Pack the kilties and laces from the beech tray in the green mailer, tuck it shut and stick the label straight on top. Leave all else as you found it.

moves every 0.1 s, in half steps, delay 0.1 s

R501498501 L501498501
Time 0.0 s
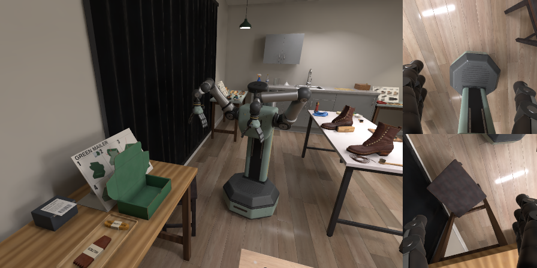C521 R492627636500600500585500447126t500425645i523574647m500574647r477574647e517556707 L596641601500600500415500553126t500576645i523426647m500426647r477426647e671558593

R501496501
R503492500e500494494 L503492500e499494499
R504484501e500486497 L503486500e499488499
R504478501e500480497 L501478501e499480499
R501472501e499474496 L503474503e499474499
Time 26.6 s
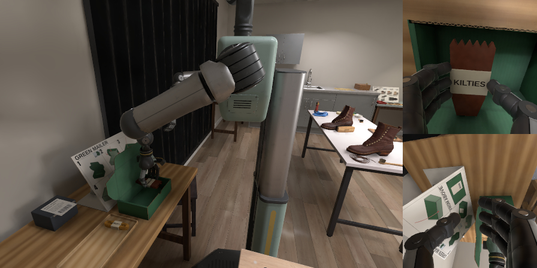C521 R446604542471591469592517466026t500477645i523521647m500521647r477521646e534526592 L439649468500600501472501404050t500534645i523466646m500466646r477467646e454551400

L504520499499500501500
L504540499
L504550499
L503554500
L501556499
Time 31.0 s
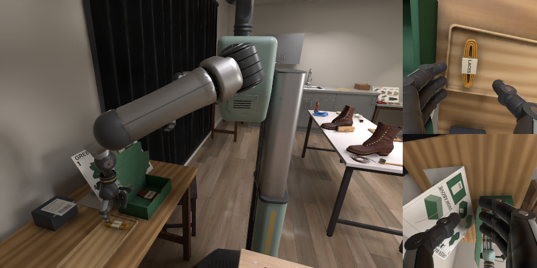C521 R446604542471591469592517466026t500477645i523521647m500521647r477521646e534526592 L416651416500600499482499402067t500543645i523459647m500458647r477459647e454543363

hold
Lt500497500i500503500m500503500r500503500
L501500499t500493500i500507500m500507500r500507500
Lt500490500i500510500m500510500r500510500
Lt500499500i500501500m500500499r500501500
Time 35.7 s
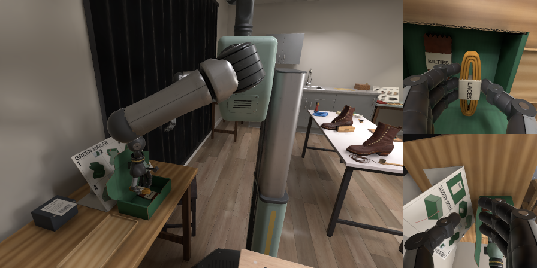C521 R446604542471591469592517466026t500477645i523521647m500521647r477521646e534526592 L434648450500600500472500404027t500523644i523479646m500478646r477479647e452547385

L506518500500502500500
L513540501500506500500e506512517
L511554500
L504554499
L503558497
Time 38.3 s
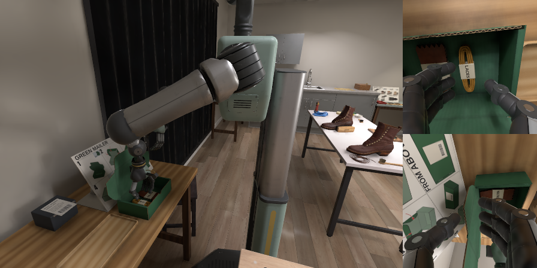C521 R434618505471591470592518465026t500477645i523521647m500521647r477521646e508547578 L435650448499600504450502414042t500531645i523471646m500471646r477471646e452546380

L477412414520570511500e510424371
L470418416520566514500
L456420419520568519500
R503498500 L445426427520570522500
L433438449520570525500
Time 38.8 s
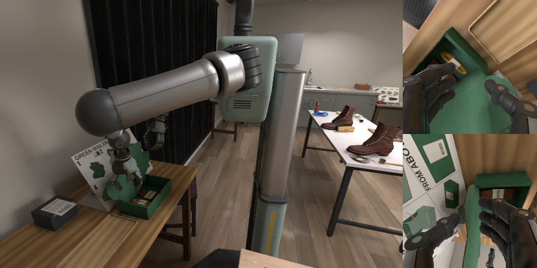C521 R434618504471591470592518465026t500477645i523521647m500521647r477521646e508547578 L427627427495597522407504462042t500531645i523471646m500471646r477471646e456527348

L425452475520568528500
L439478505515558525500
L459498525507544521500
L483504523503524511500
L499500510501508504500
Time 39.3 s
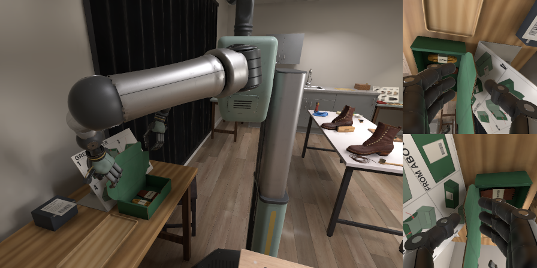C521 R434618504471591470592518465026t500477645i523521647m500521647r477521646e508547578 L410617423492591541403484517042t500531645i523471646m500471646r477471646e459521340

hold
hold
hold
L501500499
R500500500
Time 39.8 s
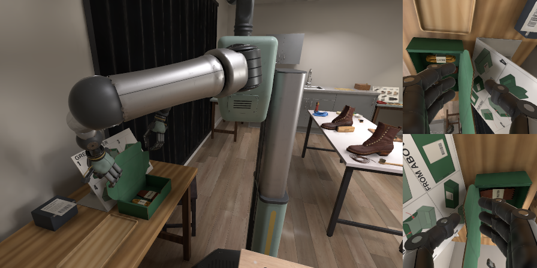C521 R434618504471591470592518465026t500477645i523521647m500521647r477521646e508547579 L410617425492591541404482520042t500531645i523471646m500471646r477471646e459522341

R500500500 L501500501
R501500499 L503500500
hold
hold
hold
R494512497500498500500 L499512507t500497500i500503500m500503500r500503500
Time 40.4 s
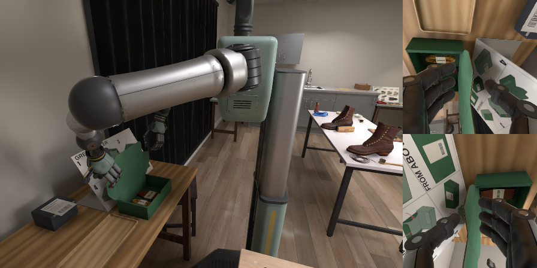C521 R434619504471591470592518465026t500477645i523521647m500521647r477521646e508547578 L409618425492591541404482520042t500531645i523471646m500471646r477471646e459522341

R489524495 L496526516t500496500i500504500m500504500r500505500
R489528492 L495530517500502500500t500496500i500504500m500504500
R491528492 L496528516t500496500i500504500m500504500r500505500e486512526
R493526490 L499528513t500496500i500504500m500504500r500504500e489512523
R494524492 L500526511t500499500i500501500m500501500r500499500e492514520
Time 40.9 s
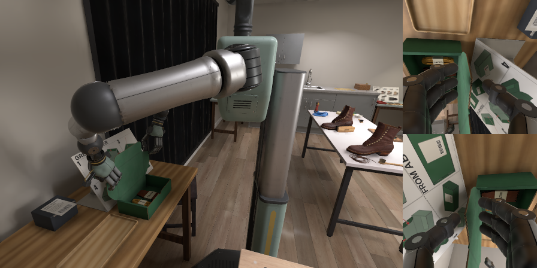C521 R431625503471591469592518466026t500477645i523521647m500521647r477521646e506550576 L408624428493591541404482521034t500527645i523475646m500475646r477476646e457525345

R498514493 L502516507t500496499i500501500m500502500r500502500
Lt500499500m500501500r500501500
Lt500499500r500501500
Lt500493498i500504499m500504499r500504499
Lt500486495i500507498m500507498r500507498
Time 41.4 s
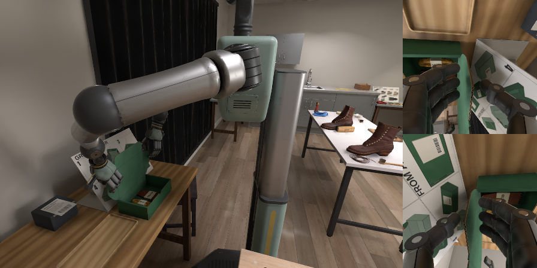C521 R430628502471591469592518466026t500477645i523521647m500521647r477521646e506552574 L408628430492591541404482521028t500524644i523477646m500478646r477478646e456527348

Lt500500501i500501501m500501501r500500501
L501496499t500500501i500500501m500500501r500501501
Lt500507503i500498501m500497501r500497501
L503496500
hold
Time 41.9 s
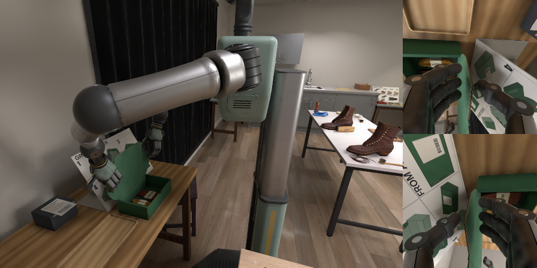C521 R430628502471591469592518466026t500477645i523521647m500521647r477521646e506552574 L408628430492591542404482521023t500520644i523480646m500480646r477481647e456526348

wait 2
Rt500504500i500497500m500497500r500497500 Lt500497500i500503500m500503500r500503500
Rt500506500i500495500m500495500r500495500 Lt500495500i500504500m500504500r500505500
Li500504500m500504500
Rt500506500i500495500m500495500r500495500 Lt500495500i500504500m500504500r500505500
Rt500506500i500495500m500495500r500495500 Lt500495500i500504500m500504500r500505500
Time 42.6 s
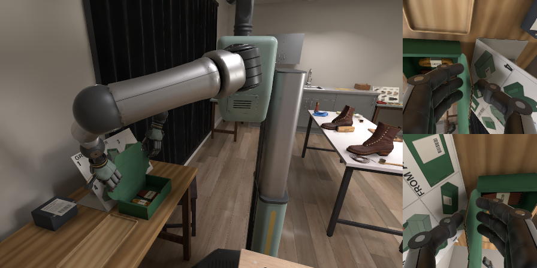C521 R430628502471591469592518466017t500482645i523517647m500517647r477517646e506552574 L408628430492591542404482521018t500518645i523483646m500483646r477484647e456526348

Rt500505500i500495500m500495500r500495500 Lt500495500i500504500m500504500r500505500
Rt500506500i500495500m500495500r500495500 Lt500495500i500504500m500504500r500505500
Rt500506500i500495500m500495500r500495500 Lt500495500i500504500m500504500r500505500
Rt500506500i500495500m500495500r500495500 Lt500495500i500504500m500505500r500505500
Rt500500499i500495500m500495500r500495500 Lt500495500i500504500m500505500r500500499
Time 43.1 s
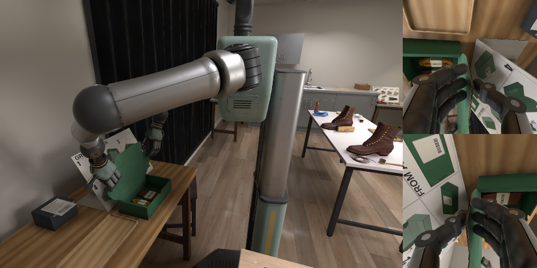C521 R430628502471591469592518466002t500489645i523510647m500510647r477510647e506552574 L408628430492591541404482521006t500512645i523489646m500488646r477490647e456526348

Ri500495500m500499500r500495500 Lt500495500i500504500m500505500r500499499
Rt500507497i500498499m500497498r500498499 Lt500501500i500505500m500505500r500499500
Rt500514494i500497497m500495497r500497497 Lt500497498i500501499m500502499r500502500
Rt500518492i500495497m500494497r500495497 Lt500491496i500503498m500504498r500505499
Rt500515493m500493497r500494497 Lt500485493i500504497m500506497r500507497
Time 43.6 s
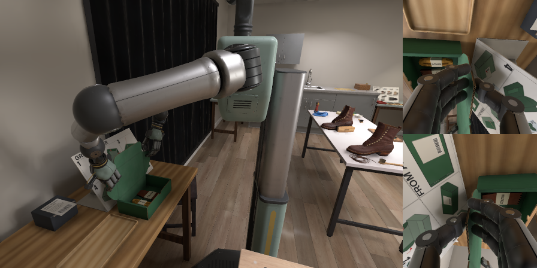C521 R430628502471591469592518466000t500491644i523506646m500508646r477508646e506552574 L408628430492591542404482521001t500510645i523492646m500492647r477491647e456526348

Ri500494497m500492497r500493497 Lt500484493i500506498m500507497r500507497
R506496497499508499500i500493497 L506498497500490497500i500506498m500508497r500507497
R513496496496526496500 L511498497501474493500t500486493m500508496
R518498493491542492500 L520498497501458490500i500507497
R522500488488554489500 L528498499503446486500r500508497
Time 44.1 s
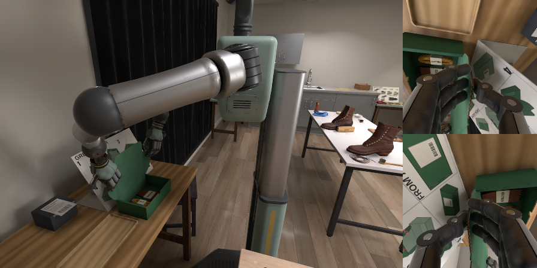C521 R432628501470591471587514454000t500492644i523505646m500508646r477508646e506553574 L409628430490591541401486508000t500508645i523493646m500492647r477491646e456527347

R522498483487562488500i500496498r500492497 L530498501504438484500
R524498478487568488500 L530500507507432481500i500504498
R521498473486572489500 L530500512508428483500
R519500469483574492500t500513494i500498499r500490496 L533500515511426483500e510520496
R515500467480574495500 L534500519514428486500
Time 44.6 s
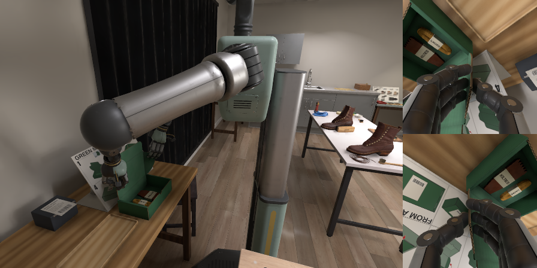C521 R437628496464591480545498411000t500492644i523504645m500508647r477509647e509558571 L416628431481591536414502449000t500508644i523493646m500492646r477491647e461533342

R516502466479572499500 L532502522515430490500
R516504466480564503500 L530504521520434494500
R515506470483556509500m500491496 L530508518521444498500
R516508474486542514500 L527510512520458502500
R518510481490526516500 L524510507517474508500t500488494i500505498m500509496r500510495
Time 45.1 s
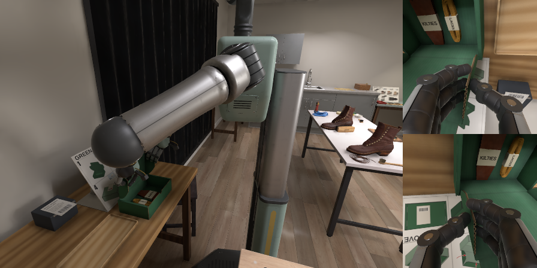C521 R440629488452587489489481402000t500493644i523504645m500509647r477508646e513567565 L424629435466587535457519412000t500507644i523493646m500492646r477491647e466540340

R517510486492516517500e516480527 L521512504514484511500
R517512488495512517500e496470527 L521514501512488511500
R517512494499506518500m500489495 L520514497510494513500
R517514497500500517500 L518516495507502515500
R517514500502496518500t500511495i500498499 L517518494507504515500
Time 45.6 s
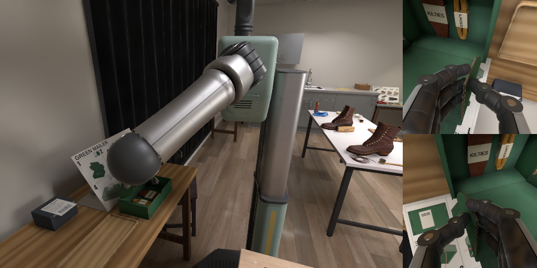C521 R445632485439579492480474405000t500494644i523503644m500509647r477507646e516564570 L429631436453579540466525409000t500507644i523492646m500491646r477491646e474546334

R517514500503496520500 L517518494507502515500e539528485
R520520500505498521500 L520522494509502520500e545536488
R524528498505498527500 L524530492510504524500
R524532498506496531500 L524534490510506527500
R521532501509494531500 L521534490508508530500t500490495i500507497m500510496r500509497
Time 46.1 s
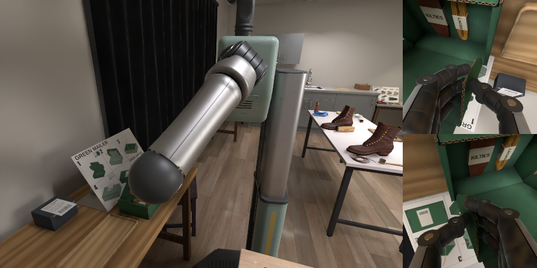C521 R450637484425566491488473404000t500494644i523501644m500509647r477508646e513567565 L434636434442566547459526413000t500506644i523492646m500491646r477491646e485553331

R520530502512492528500 L517534491505510530500
R511520505513490521500 L510526493499510524500
R509512505513490512500 L506518494495510517500
R504506504 L501510496
R501502501501498501500
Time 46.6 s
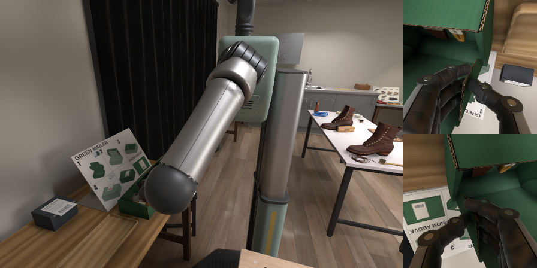C521 R453643484415552491500482402000t500494644i523501644m500509647r477509646e517575558 L437642432433552553448518417000t500506643i523493646m500491647r477491646e491560332

Rt500510495m500488494r500490495 L500504500499502501500
hold
hold
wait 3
R500500503
Rt500509496m500487494 Lt500491496m500511495
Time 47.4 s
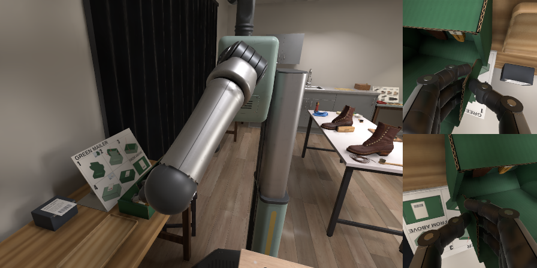C521 R453643484415552490500482402000t500494644i523501644m500509647r477508646e517575558 L437642432433552554447518417000t500506643i523493646m500491647r477490646e491560332

hold
hold
L501502499t500493497i500504498m500508496r500508497
L503502497t500498499i500501499m500502499r500502499
L503500497t500501500i500499500m500499500r500499500
L507498496
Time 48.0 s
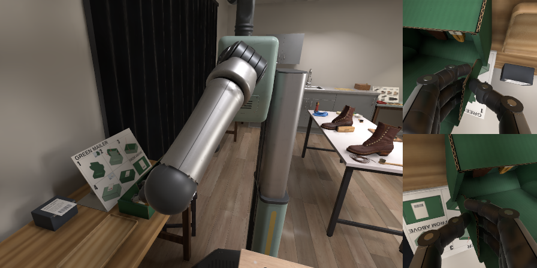C521 R453643484415552490500482402000t500494644i523501644m500509647r477509646e517575558 L437642432433552554447518417000t500507644i523492646m500490647r477489647e491560332

L521486484t500501500i500499500m500499500
L539472474501500499500t500501500i500499500r500500499
L560456469508494494500t500503499i500497499m500498499r500498499
L573444473517484486500t500504500i500497499m500498499r500498499e535472461
Rt500508497r500487495 L578436494538466472500t500503500m500500498e536490474
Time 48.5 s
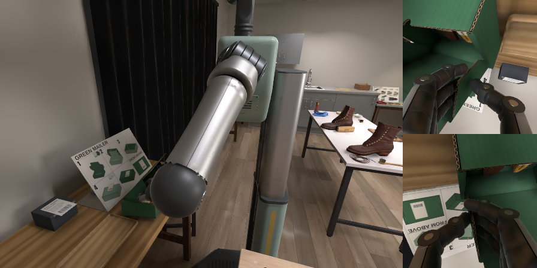C521 R453643484415552490501482402000t500494644i523501644m500509647r477511647e517575558 L447635427434553554450523416008t500509643i523487647m500484648r477482648e496557326

L571434518559450459500r500505497e537514494
L553434537570440451500m500505498r500510496e530532512
Rm500485493r500486494 L529432550574436449500i500501500r500514496e520544528
Rt500511494m500489497r500489496 L511424566574438452500i500499500m500502499r500511496e509556545
L501420574568444455500t500490496i500502499m500504498r500513496e503562558
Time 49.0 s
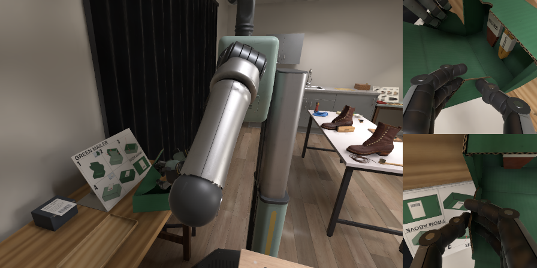C521 R453642483415551489501481402000t500495644i523501644m500512647r477512647e516575558 L461619437432555548512574433015t500518645i523487646m500484647r477473649e503562327

L497432569553458465500t500484494i500505499m500506498r500514496e500560564
Rm500487496 L495448557536470477500t500483493i500505498m500506498r500514495e497550561
Rr500493498 L501474534520486488500t500489496i500504499
Rt500512493r500496498 Lt500510504i500495502m500497502r500501501
L501496501501498501500
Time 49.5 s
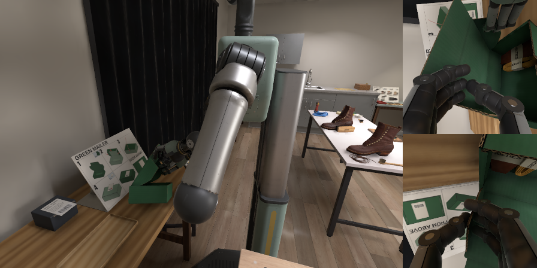C521 R453643485415552490500482402000t500494644i523501644m500511647r477508647e517574559 L460607451432556547546583468000t500504640i523492644m500489645r477487644e503575341

Li500495502
hold
Lm500499500
hold
L501500501
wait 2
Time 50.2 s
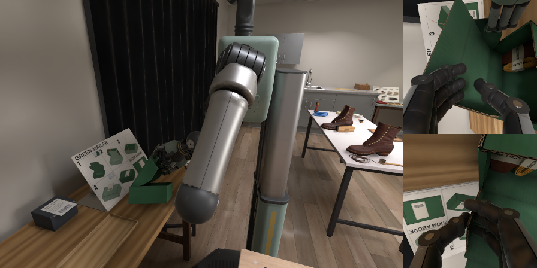C521 R453643484415552490500482402000t500494644i523501644m500511647r477508646e517575559 L460607451431556547546583468011t500515645i523486646m500486646r477486646e503576342

hold
L501510499
L501520496
L500524494
Rr500497499 L500522494
L500522494
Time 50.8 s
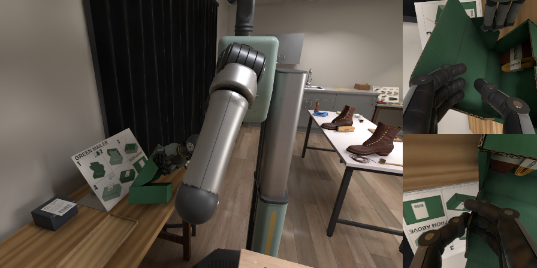C521 R453643484415552490500482402000t500494644i523501644m500511647r477508646e517575559 L460611450431555547546583469011t500515645i523486646m500486646r477486646e503575341

L501522496
L501512499
L501504499
hold
hold
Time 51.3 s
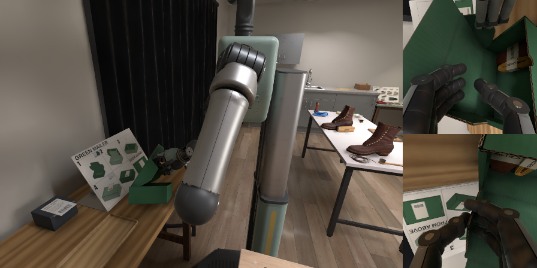C521 R453643484415552490500482402000t500494644i523501644m500511647r477508646e517575559 L459615449431555547546583469011t500515645i523486646m500486646r477486646e503575340

L523488500497494500500t500502500i500498500m500498500r500498500
L544484498497484494500t500506500i500494500m500494500r500495500e565554551
L552496503504468479500t500509500i500491500m500491500r500492500e608572576
L550510509513458463500t500509500i500492500m500492500r500492500e633570595
L538522506518454456500t500506500e635552596
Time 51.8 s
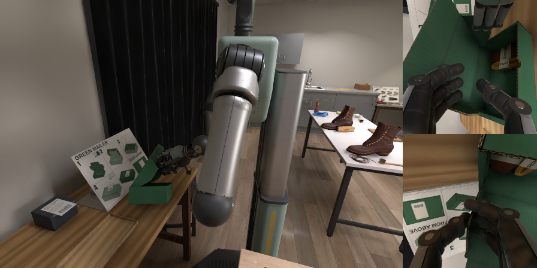C521 R453643484415552490500482402000t500494644i523501644m500511647r477508646e517575559 L466614449430560539555580475021t500520645i523481647m500481646r477482646e516584349

L524528498516456454500e622536598
L510536490510460455500e601522603
Rt500513493m500487495r500498500 L497544486505466460500e577514605
L490548485499476472500e552506578
L490548487497484483500e535500547
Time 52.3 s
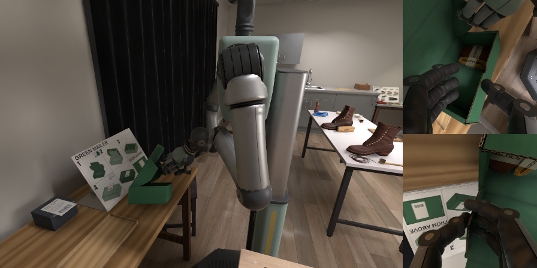C521 R453643484415552490500482402000t500494644i523501644m500511647r477508647e517574559 L471623448448582523585551511031t500525645i523476647m500476646r477476647e545593375

L494542489e530496512
L500538492e522492483
L501538493e512492467
L501538496e508492466
L501538496e508492472
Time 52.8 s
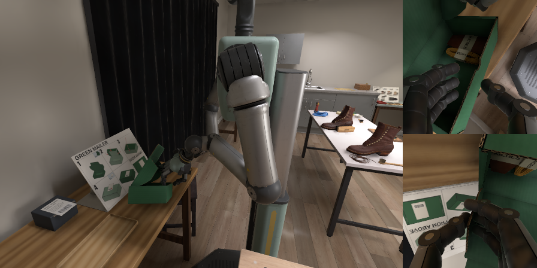C521 R453643485415552490500482402000t500494644i523501644m500511647r477508647e517575559 L470635446453587518588544516031t500526645i523476647m500476646r477476647e552592377

L501536496e508492477
L503522497
hold
hold
L501498501500500500500
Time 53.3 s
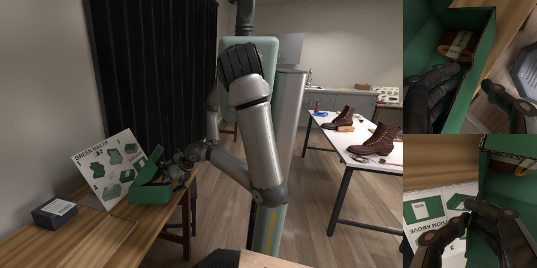C521 R453643485415552490500482402000t500494644i523501644m500511647r477508647e517575559 L470642445453586518588545516031t500526645i523476647m500476646r477476647e554590372

hold
hold
L501498499
hold
L501498496
hold
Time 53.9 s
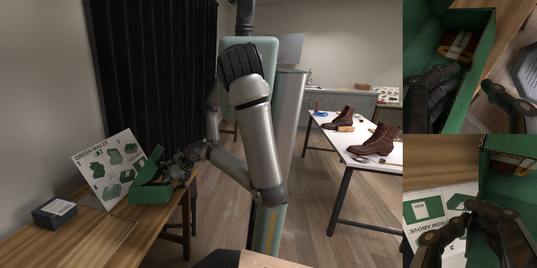C521 R453643485415552490500482402000t500494644i523501644m500511647r477508647e517575559 L470642445453586518588545516031t500526645i523476647m500476646r477476647e553590373

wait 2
Rt500511494m500488495r500499500 Lt500497500i500503500m500503500r500503500
Rt500510494i500501500r500501500 Lt500495500i500505500m500505500r500505500
Rt500509495i500501501m500489496
Lt500495500i500505500m500505500r500505500
Lt500495500i500505500m500505500r500505500
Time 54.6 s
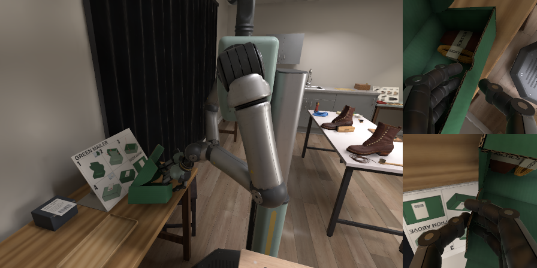C521 R453643485415552490500482402000t500494644i523502644m500511647r477509647e517575559 L470642445453586518588545516023t500522645i523481647m500481646r477481647e554590372

Rt500508496i500502501m500490497r500494498 Lt500495500i500505500m500505500r500505500
Lt500495500i500505500m500505500r500505500
Rr500495498 Lt500495500i500505500m500505500r500505500
Rr500497499 Lt500495500i500505500m500505500r500505500
Ri500501500m500491497 Lt500495500i500505500m500501500r500502500
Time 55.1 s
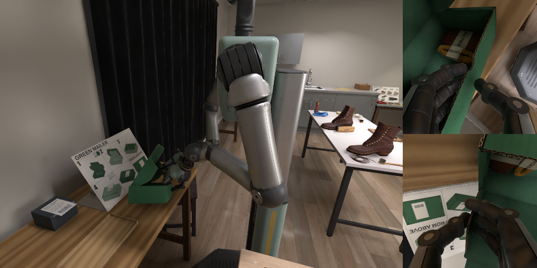C521 R453643484415552490500482402000t500494644i523502644m500511647r477508647e517575559 L470642445453586518588545516010t500515645i523487647m500487647r477487647e554590373

Lt500495500i500500499r500499500
Lt500495500i500499500m500499500r500499500
Lt500495500
Lt500499500i500501500m500501500r500501500
Lt500498498i500503499m500503499r500503499
Lt500495497i500505498m500505498r500505498
Lt500493496i500506498m500506498r500506498
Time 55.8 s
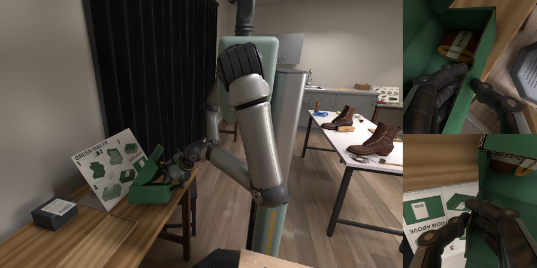C521 R453643484415552490500482402000t500494644i523502644m500511647r477508647e517575559 L470642445453586518588545516003t500508645i523488647m500488647r477488647e554590373

hold
L500500497t500493497
L497502497503502500500
L491504497507504501500
R501500499503502500500 L489508497510506501500
R503502497e514510494 L484510499510508501500
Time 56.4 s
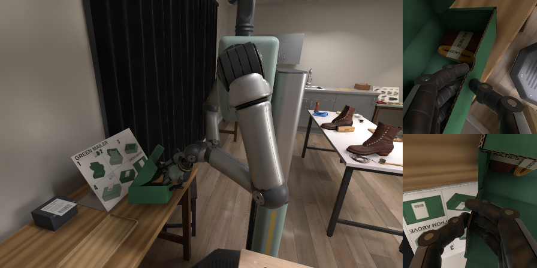C521 R453643485415552490500482402000t500494644i523503644m500511647r477508647e517575559 L469643445453586521588544516000t500507644i523490646m500490646r477490646e554590370

R504502499503502500500e521510495 L483514500513510501500
R503502500503504500500e515510493 L483518500514512500500
R501502499503504497500e507508493 L484522499516512498500
R503504500503502497500e506508494 L483524500517512500500
R501504501504502499500e510508493 L483524500518512498500
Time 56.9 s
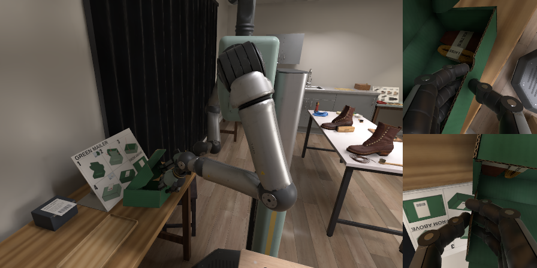C521 R453643484415552493498484401000t500494644i523503644m500511647r477508647e520577557 L464646445455583534589543513000t500506643i523490646m500489646r477489646e557588366

R501504501e514508491 L483524500517514497500
R501504501501504499500e515508493 L483526500517514497500
R501504501503504497500e517510491 L484526502516512498500t500495498i500505498m500505498r500505498
R503504503504504499500e517510491 L484524502516512498500
Re517508494 L486524503514512497500
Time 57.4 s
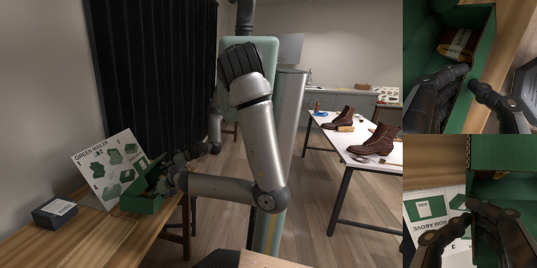C521 R454643484415553496496486401000t500495643i523503644m500511647r477510647e523579555 L460652445462577551591540509000t500506643i523489647m500489646r477489647e552589365

R501504504501502499500 L487522502513510496500
R501504504501502499500e517508494 L489520503513508496500
R501502504503504500500t500506497m500490496r500493497e520510491 L489520503511508497500
R503502503e518508493 L493518502510508498500
R503502503501502499500e517506494 L496514501507508498500
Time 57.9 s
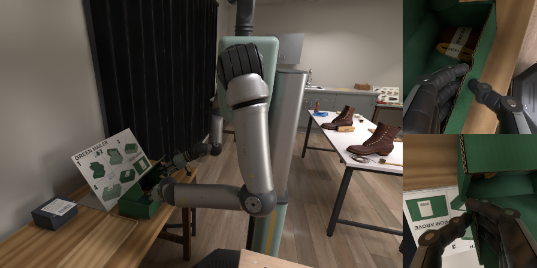C521 R454644484415553499494488401000t500496643i523503644m500511647r477511648e527581553 L456658447469571564593536505000t500506643i523490646m500489646r477489647e543591364

R503502506501502499500e514504497 L499510501504504499500
R503502506 L500504500
L501502501500500500500t500496499
hold
hold
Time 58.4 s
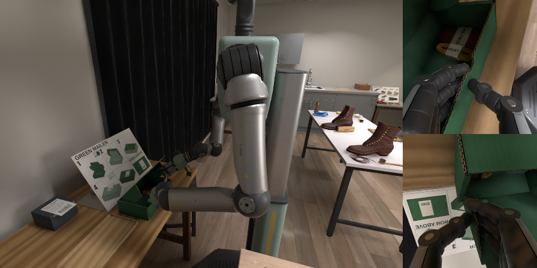C521 R454644483416554500494489401000t500496643i523503644m500511647r477512648e530582552 L455660447473568568594535503000t500506643i523490646m500489646r477489647e539591364

hold
Rt500505498r500491497 Lt500498499i500503499m500503499r500503499
Lt500500499i500501500m500501500r500501500
Lt500501500i500499500m500499500r500499500
Lt500501500
Lt500501501i500499500m500499500r500499500
Lt500502501i500499500m500499500r500499500
Lt500506500i500495499m500495499r500495499
Lt500514501i500492500m500492500r500492500
